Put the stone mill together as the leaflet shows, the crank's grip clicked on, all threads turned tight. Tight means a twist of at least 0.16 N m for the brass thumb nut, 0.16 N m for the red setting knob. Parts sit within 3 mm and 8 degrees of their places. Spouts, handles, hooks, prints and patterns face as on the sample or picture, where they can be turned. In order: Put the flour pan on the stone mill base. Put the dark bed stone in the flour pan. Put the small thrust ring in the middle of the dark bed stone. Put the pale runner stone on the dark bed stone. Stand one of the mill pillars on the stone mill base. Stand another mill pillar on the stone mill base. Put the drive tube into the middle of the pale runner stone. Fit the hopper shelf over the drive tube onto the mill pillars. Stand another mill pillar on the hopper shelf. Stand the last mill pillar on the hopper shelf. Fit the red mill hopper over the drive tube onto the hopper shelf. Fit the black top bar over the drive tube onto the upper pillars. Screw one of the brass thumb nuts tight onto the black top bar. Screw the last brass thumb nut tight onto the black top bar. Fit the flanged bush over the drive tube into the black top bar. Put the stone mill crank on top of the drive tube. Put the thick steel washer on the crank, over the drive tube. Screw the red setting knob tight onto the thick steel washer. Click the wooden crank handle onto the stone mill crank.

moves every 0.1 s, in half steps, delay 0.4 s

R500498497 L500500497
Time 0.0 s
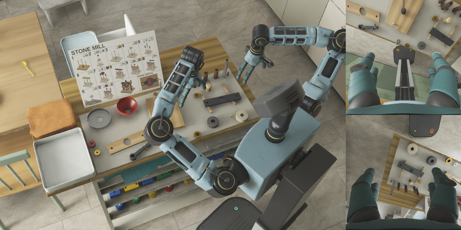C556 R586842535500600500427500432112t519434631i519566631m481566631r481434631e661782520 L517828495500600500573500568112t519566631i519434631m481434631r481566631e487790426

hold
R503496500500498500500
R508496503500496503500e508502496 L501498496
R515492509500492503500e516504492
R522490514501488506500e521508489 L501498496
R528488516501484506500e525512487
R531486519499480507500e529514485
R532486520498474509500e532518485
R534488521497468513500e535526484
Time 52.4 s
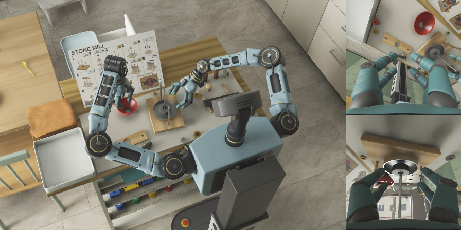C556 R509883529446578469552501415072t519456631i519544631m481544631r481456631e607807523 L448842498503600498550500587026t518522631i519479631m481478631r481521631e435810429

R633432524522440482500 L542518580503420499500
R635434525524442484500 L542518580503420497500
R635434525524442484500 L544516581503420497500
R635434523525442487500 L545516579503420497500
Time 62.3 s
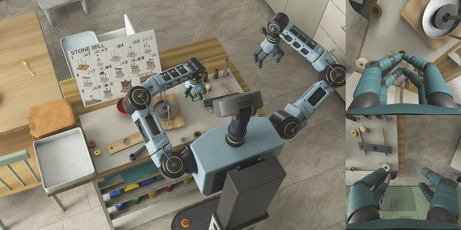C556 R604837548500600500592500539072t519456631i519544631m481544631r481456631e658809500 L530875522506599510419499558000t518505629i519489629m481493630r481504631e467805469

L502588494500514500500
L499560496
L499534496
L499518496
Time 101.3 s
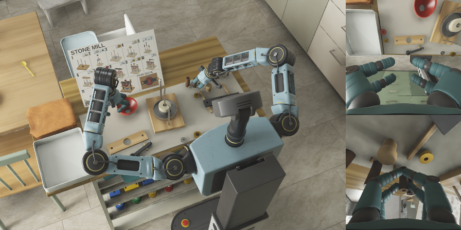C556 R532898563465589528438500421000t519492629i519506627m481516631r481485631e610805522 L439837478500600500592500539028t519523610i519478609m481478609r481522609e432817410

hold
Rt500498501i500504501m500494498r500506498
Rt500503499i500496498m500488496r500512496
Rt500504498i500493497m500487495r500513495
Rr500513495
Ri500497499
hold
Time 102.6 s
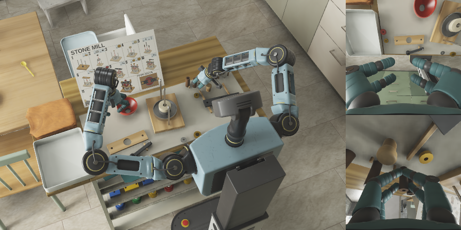C556 R532898563465589528438500421001t519490629i519507629m481517631r481484631e610805522 L439837478500600500592500539028t519523610i519478609m481478609r481522609e432817410

hold
Rt500501499i500498499
Rt500495501i500506502m500496498r500504498
hold
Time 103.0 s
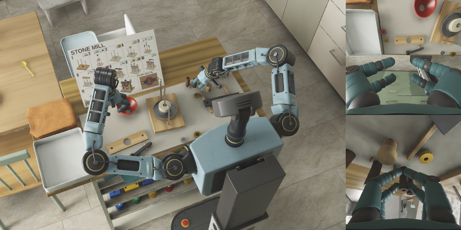C556 R532898563465589528438500421000t519492629i519506628m481517631r481485631e610805522 L439837478500600500592500539028t519523610i519478609m481478609r481522609e432817410

Rt500498501i500504501m500494498r500506497
Rt500503499i500497498m500488496r500512495
Rt500505498i500494497m500487495r500513495
Ri500494498
hold
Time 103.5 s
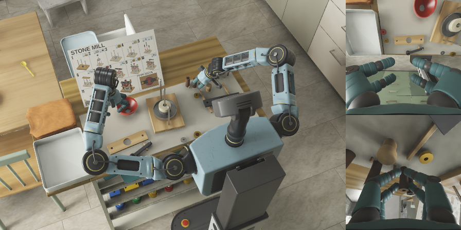C556 R532898563465589528438500421005t519488629i519510629m481517631r481484631e610805522 L439837478500600500592500539028t519523610i519478609m481478609r481522609e432817410

Rt500501500m500487496
Rt500498501i500502501m500491497r500509497
Rt500496502i500506503m500496499r500504499
Rt500497501i500504502m500494498r500506498
Rt500502499i500498499m500489496r500511496
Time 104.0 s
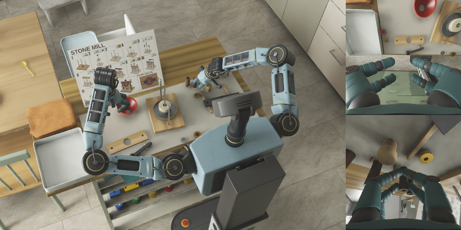C556 R532898563465589528438500421000t519492628i519506627m481516630r481485631e610805522 L439837478500600500592500539028t519523610i519478609m481478609r481522609e432817410

Rt500504498i500494497m500487495r500513495
Rt500504499
Ri500497499
Rt500501500
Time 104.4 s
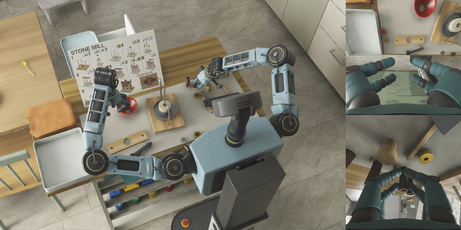C556 R532898563465589528438500421004t519489629i519509629m481517631r481484631e610805522 L439837478500600500592500539028t519523610i519478609m481478609r481522609e432817410

Rt500496501i500506502m500496499r500504498
Rt500496502i500506502r500504499
Rt500498501i500504501m500494498r500507498
Rt500503499i500496499m500489496r500512496
Rt500505498i500493497m500487495r500514495
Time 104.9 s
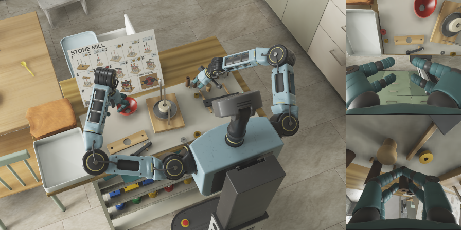C556 R532898563465589528438500421000t519492628i519506628m481516630r481485631e610805522 L439837478500600500592500539028t519523610i519478609m481478609r481522609e432817410

Rr500513495
R503498499
R503496499i500498499
R503492499t500495502i500506503m500496499r500504499e508508502
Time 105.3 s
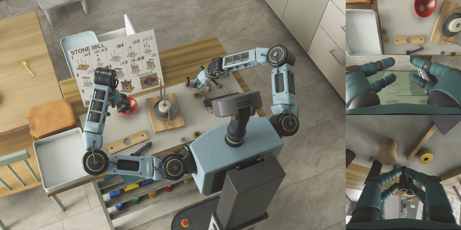C556 R532898563465589528438500421000t519491629i519507628m481517631r481485631e610805522 L439837478500600500592500539028t519523610i519478609m481478609r481522609e432817410

R503482499e514508502
R503474497t500497501i500504501m500494498r500506498e520508502
R503462497t500503498i500496498m500488496r500512495e525506501
R503456497t500505498i500493497m500487496r500513495e527508502
R503458499m500487495r500513495e525508501
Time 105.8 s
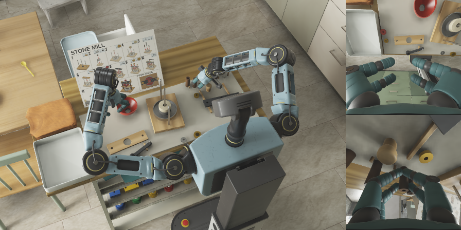C556 R531897563465589528438500421001t519490629i519508628m481517631r481484631e611806522 L438837478500600500592500539028t519523610i519478609m481478609r481522609e432817410

R502468501e518510502
R502482501i500498499
Rt500496502i500506503m500496499r500504499
hold
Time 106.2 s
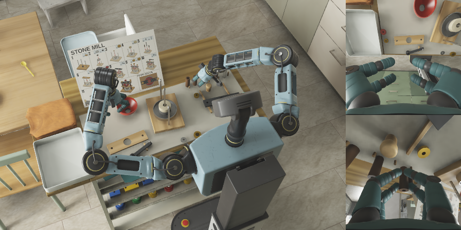C556 R532891563465589528438500422000t519491628i519506627m481517631r481485631e615807522 L439837478500600500592500539028t519523610i519478609m481478609r481522609e432816410

Rt500498501i500504501m500494498r500506498
Rt500503499i500496498m500488496r500512496
R503496497t500504498i500493497m500487495r500513495
R499488496500496500500
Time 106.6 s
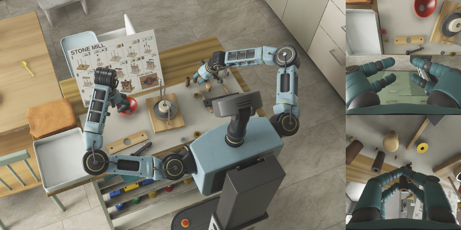C556 R532888563465589528438500421000t519491629i519506628m481517631r481485631e617807522 L439837478500600500592500539028t519523610i519478609m481478609r481522609e432817410

R495474494500492500500e508508502
R488448492500482500500i500498499e514510502
R482422490500474500500t500496501i500507502m500496499r500504498
R475398486500466500500
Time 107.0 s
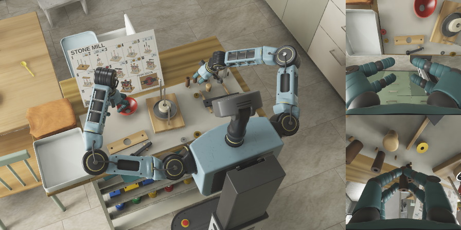C556 R532887563465589528438500421000t519492629i519506628m481516631r481485631e617807522 L439837478500600500592500539028t519523610i519478609m481478609r481522609e432817410

R470384482500460500500t500498501i500504501m500494498r500507498
R458384479499458502500t500503499i500496498m500489496r500512496
R446394473499456502500t500505498i500493497m500487495r500514495
R428418463499456502500r500513495
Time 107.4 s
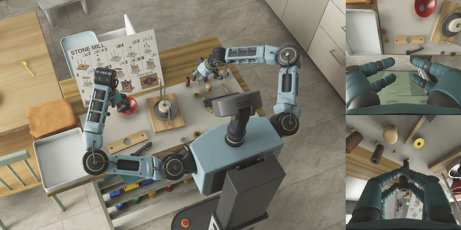C556 R529878562462589524447500415001t519490629i519508628m481517631r481484631e619807522 L439837479500600500592500539028t519523610i519478609m481478609r481522609e432816410

R412440454500454500500t500502499
R397460447500456500500t500501500
R389472445500456500500t500495502i500506503m500496499r500504499
R393478446501460503500
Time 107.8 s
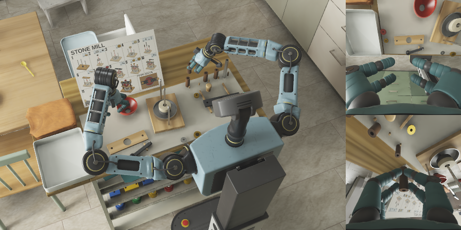C556 R521859558457589514470500405000t519492628i519506627m481517631r481485631e615805522 L439837478500600500592500539028t519523610i519478609m481478609r481522609e432816410

R405484449501464503500t500498501i500504502m500494498r500506498
R430488462501474503500t500503499i500496498m500488496r500512495
R456492474499482502500t500505498i500493497m500487495r500513495
R479494485r500513495
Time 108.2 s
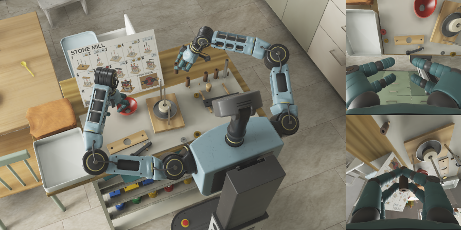C556 R503852549456590501496500400002t519490629i519508628m481517631r481484631e598806522 L438837478500600500592500539028t519523610i519478609m481478609r481522609e432816410

hold
Ri500498499
Rt500496502i500506503m500496499r500504499
hold
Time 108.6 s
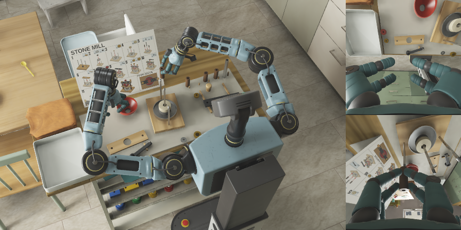C556 R491850543456589494512500401000t519492628i519506627m481517631r481485631e587808520 L438837478500600500592500539028t519523610i519478609m481478609r481522609e432816410

Rt500498501i500504501m500494498r500506498
Rt500503499i500496498m500488496r500512496
Rt500504498i500493497m500487495r500513495
Rm500487495
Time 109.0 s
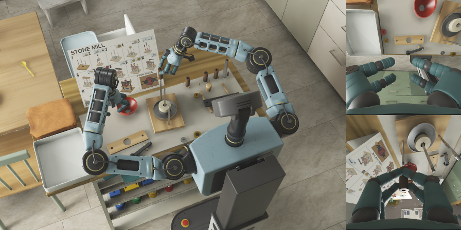C556 R490850543455589494513500401001t519490629i519508628m481517631r481484631e587808520 L439837478500600500592500539028t519523610i519478609m481478609r481522609e432816410

Ri500497498
Ri500498499
R503500499t500496501i500507502m500496498r500504498
R503502499m500496499
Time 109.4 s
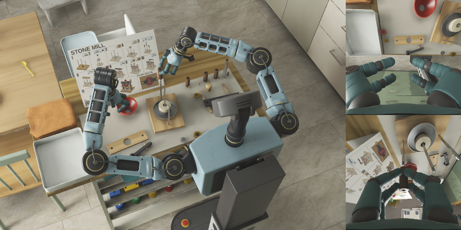C556 R490850543455589494512500401000t519492629i519506628m481517631r481485631e587808520 L438837478500600500592500539028t519523610i519478609m481478609r481522609e432816410

R502504501t500498501i500504502m500494498r500506498
R502508501t500503499i500496498m500488496r500512495
R502512501t500505498i500493497m500487495r500513495
R504516499r500513495
R504518499
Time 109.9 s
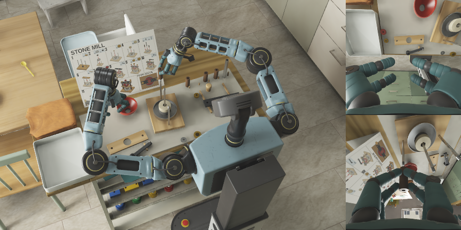C556 R490850543455589494512500401005t519489629i519510629m481517631r481484631e587808520 L438837478500600500592500539028t519523610i519478609m481478609r481522609e432816410

R504518499t500501500
R503520499t500495502i500506503m500496499r500504499
R503528499
R503538499t500497501i500504501m500494498r500506498
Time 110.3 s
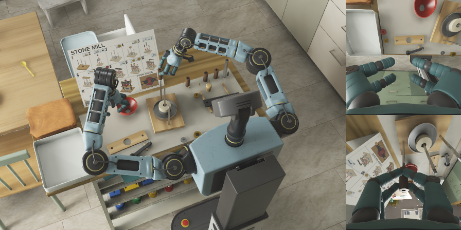C556 R490852543455589494513500401000t519492628i519506627m481516631r481485631e587809520 L438837478500600500592500539028t519523610i519478609m481478609r481522609e432816410

R504550499t500503499i500496498m500488496r500512496
R504564499t500505498i500493497m500487495r500513495
R504572499r500513495
R503576497
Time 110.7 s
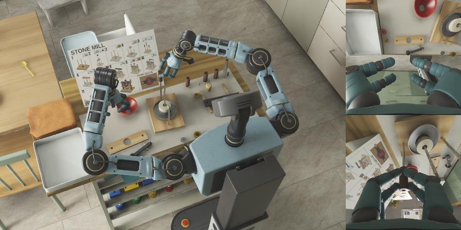C556 R490857543455589494512500401006t519488630i519510629m481517631r481484631e587811521 L438837478500600500592500539028t519523610i519478609m481478609r481522609e432816410

R503578499i500498499
R503578499t500499501i500502501m500491497r500509497e497530503
R504576499t500496502i500506503m500496499r500504499
R504572499t500497501i500504502m500494498r500506498
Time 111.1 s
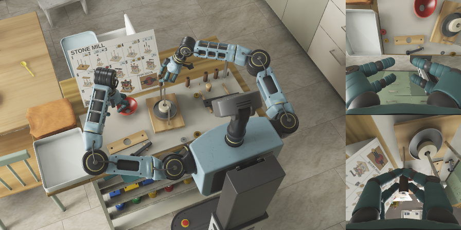C556 R490868543455589494513500401000t519492628i519506627m481517631r481485631e588816522 L438837478500600500592500539028t519523610i519478609m481478609r481522609e432816410

R503564499t500501499i500498499m500488496r500511496
R503554499t500504498i500494497m500486495r500513495
R503540499
R504526499m500487495
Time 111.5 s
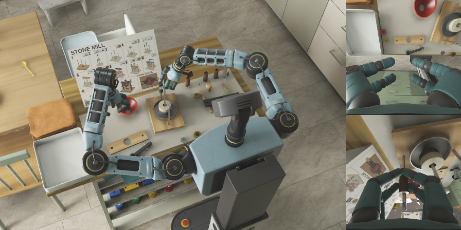C556 R490881543455589494513500401003t519490629i519508629m481517631r481485631e587821523 L438837478500600500592500539028t519523610i519478609m481478609r481522609e432816410

R504514499t500501500i500498499
R503508499t500496502i500506503m500496499r500504499
R503504499
Rt500498501i500504501m500493498r500506498
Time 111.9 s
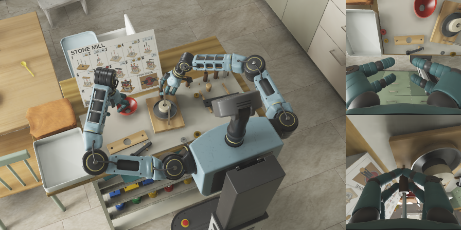C556 R490890543455589494513500401000t519492628i519506627m481517631r481485631e586825524 L438837478500600500592500539028t519523610i519478609m481478609r481522609e432816410

Rt500503499i500496498m500488496r500511496
Rt500505498i500493497m500486495r500513495
Rt500504498
Ri500497499
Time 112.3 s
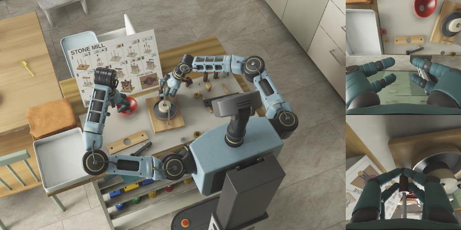C556 R490892543455589494512500401005t518489630i519510629m481518631r481485631e586826524 L438837478500600500592500539028t519523610i519478609m481478609r481522609e432816410

R503496499i500498499
R503494499t500495501i500506502m500495498r500504498
R503490499t500495502
R503488499t500498501i500504501m500493497r500506497
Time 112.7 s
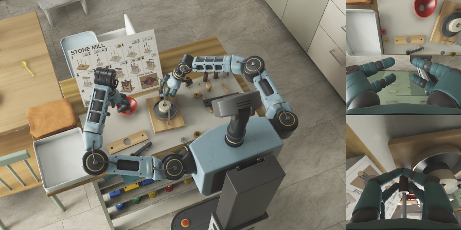C556 R490892543455589494512500401000t519492628i519506627m481517631r481485631e586826524 L438837478500600500592500539028t519523610i519478609m481478609r481522609e432816410

R503484499t500503500i500496499m500488496r500511496
R503484499t500505498i500493497m500486495r500513495
R504486499
Ri500497498m500487495
R503494499
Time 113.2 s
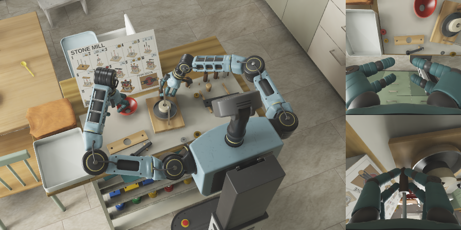C556 R490891543455589494513500401006t519488630i519510629m481517631r481485631e586825523 L438837478500600500592500539028t519523610i519478609m481478609r481522609e432816410

Rt500496502i500507503m500495499r500504499
hold
Rt500498501i500504502m500493498r500506498
Rt500503499i500496498m500488496r500511496
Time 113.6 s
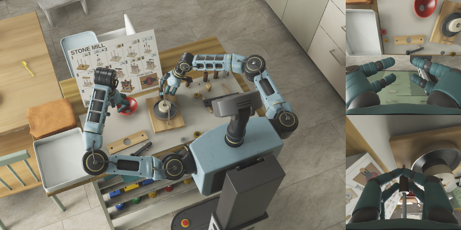C556 R490889543455589494512500401000t519492628i519505627m481517631r481485630e587824523 L438837478500600500592500539028t519523610i519478609m481478609r481522609e432816410

Rt500504498i500493497m500486495r500513495
hold
hold
R503510499
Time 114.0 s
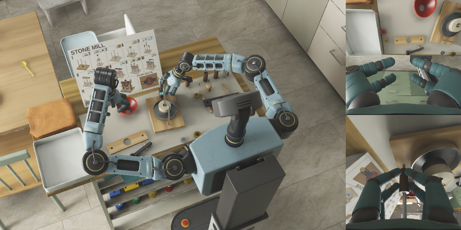C556 R490889543455589494512500401006t519489630i519511629m481517631r481485631e587824523 L439837478500600500592500539028t519523610i519478609m481478609r481522609e432816410

R503518499
R503518499
R501510496
R501504496
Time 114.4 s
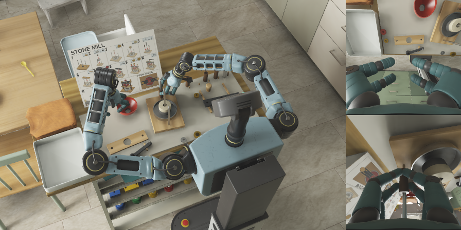C556 R490889543455589494512500401000t519492628i519506627m481517631r481485631e587824523 L438837478500600500592500539028t519523610i519478609m481478609r481522609e432816410

R504502495
R506500495
R508500496
R507500498
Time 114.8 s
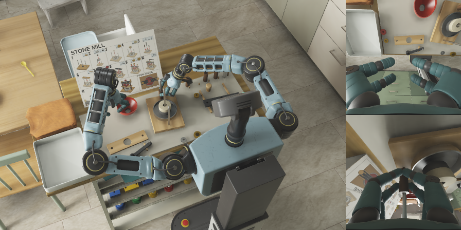C556 R490891543455589494512500401000t519492628i519506627m481517631r481485631e586825523 L438837478500600500592500539028t519523610i519478609m481478609r481522609e432816410

hold
R506500500
R506500502
R503500503
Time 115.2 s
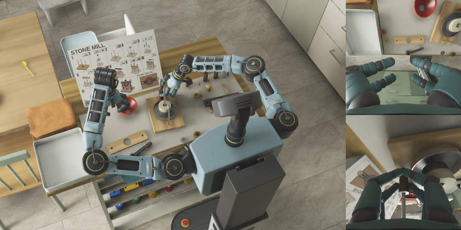C556 R490892543455589494512500401000t519492628i519506627m481517631r481485631e587825524 L438837479500600500592500539028t519523610i519478609m481478609r481522609e432816410

hold
R499500502
hold
R499500497
hold
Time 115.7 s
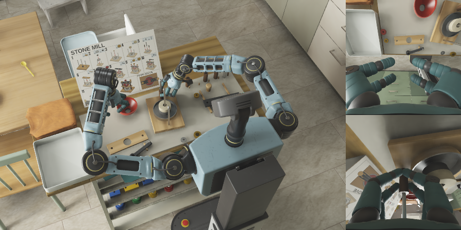C556 R490892543455589494513500401000t519492628i519506627m481517631r481485631e587825524 L438837478500600500592500539028t519523610i519478609m481478609r481522609e432816410

R502500494
hold
R506498495
R508498496
